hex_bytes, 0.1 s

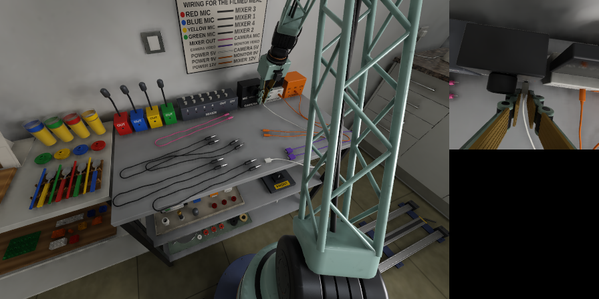R 208 544 882, -8 97 22, 93 0 36, 15. Base. Head -22 47. Camera 607, 0 74 68, 100 0 0

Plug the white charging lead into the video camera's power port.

800800800800800800FFF800800800800800
